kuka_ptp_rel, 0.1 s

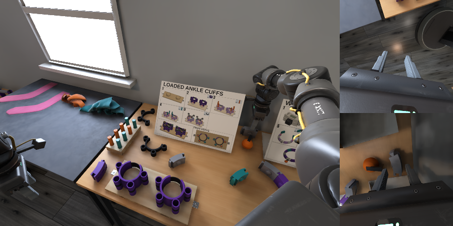R joints 89 62 -126 41 -63 27 -145, 444 -738 85, -1 0 -100, 66 -75 0, 48. L joints 109 23 -124 99 -61 14 -96, 542 210 186, 0 0 -100, -98 -17 0, 47. Torso joints 743. Head -30 40. Camera 124 -44 688, 66 -38 -64, -50 -87 0

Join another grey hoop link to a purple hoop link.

R: PTP_REL {A1 -0.05, A2 -0.04, A3 -0.05, A4 -0.09, A5 0.06, A6 0.10, A7 0.00}
